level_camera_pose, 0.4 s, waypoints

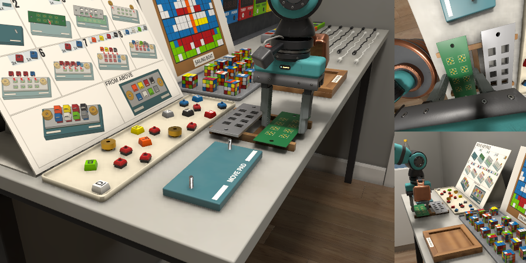R 156 268 653, 0 100 0, -87 0 49, 57. Camera 293, 0 40 92, 100 1 0
R539567413500600500413500549057

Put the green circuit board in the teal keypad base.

R539564413500600500413500549054
